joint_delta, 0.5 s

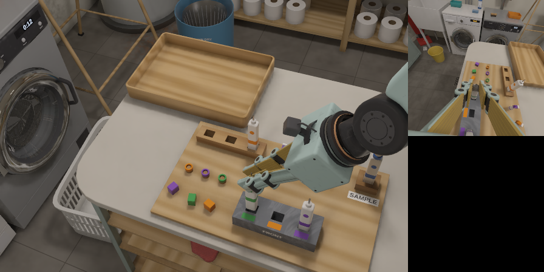R joints -23 30 125 52 -18 148, 798 236 1056, 63 0 -78, 0 -100 0, 19. Torso joints 159. Camera 629 723 1839, 30 -55 -78, -91 -40 -8

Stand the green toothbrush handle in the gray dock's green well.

R500505502483496517492
